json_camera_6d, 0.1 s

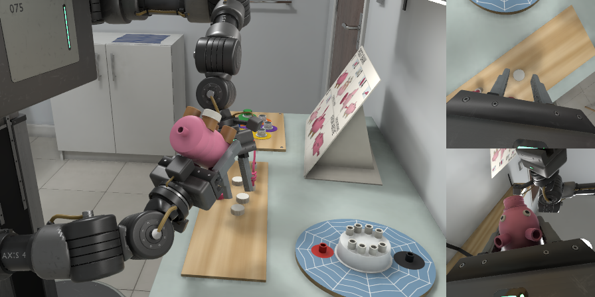R -11 -9 785, 52 -68 51, -82 -24 52, 65. L 31 88 955, 22 97 9, -81 23 -54, 45. Camera 1305, 1 -92 -40
{"right": {"position": [-0.011, -0.009, 0.785], "rotation": [0.236, 0.693, 0.681, -0.818, -0.237, 0.525], "gripper": 0.065}, "left": {"position": [0.031, 0.088, 0.955], "rotation": [0.546, -0.046, -0.836, -0.809, 0.229, -0.541], "gripper": 0.045}}

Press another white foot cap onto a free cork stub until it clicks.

{"right": {"position": [-0.011, -0.009, 0.785], "rotation": [0.236, 0.694, 0.680, -0.818, -0.235, 0.524], "gripper": 0.055}, "left": {"position": [0.031, 0.087, 0.955], "rotation": [0.547, -0.045, -0.836, -0.808, 0.230, -0.542], "gripper": 0.045}}
